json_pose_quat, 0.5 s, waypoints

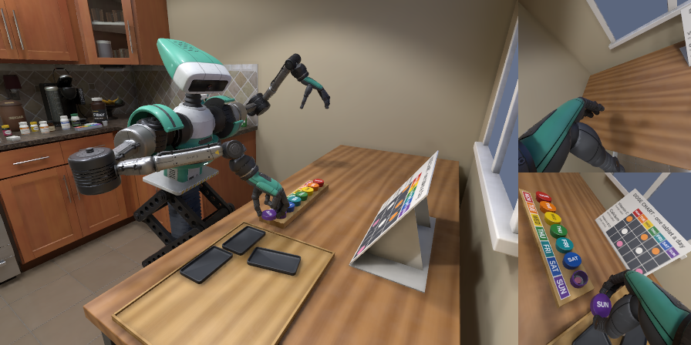R 480 -211 69, 0 -1 -100, 91 42 -1, 38, tips 15 21 124, 23 74 125, 7 74 125, -10 43 56, -22 42 51. L 431 421 309, 1 0 -100, -91 -42 -1, 96, tips 15 12 123, 21 -106 124, 4 -106 125, -13 -107 122, -28 -104 102. Base. Camera 776 -893 464, -41 85 -34, 90 43 0
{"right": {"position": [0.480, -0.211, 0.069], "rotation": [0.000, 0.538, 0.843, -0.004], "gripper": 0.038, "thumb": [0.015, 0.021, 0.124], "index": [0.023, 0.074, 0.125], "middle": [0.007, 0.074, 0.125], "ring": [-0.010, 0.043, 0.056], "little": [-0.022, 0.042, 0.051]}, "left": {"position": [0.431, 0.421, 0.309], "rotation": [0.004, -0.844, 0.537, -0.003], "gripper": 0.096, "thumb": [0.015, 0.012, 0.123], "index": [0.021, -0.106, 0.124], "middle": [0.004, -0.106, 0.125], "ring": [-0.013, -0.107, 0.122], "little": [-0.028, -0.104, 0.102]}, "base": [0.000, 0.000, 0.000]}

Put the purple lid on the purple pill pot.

{"right": {"position": [0.497, -0.156, 0.065], "rotation": [0.000, 0.557, 0.831, -0.001], "gripper": 0.023, "thumb": [0.016, 0.030, 0.122], "index": [0.023, 0.069, 0.124], "middle": [0.007, 0.068, 0.124], "ring": [-0.010, 0.042, 0.056], "little": [-0.021, 0.042, 0.051]}, "left": {"position": [0.430, 0.421, 0.309], "rotation": [0.003, -0.844, 0.537, -0.003]}}
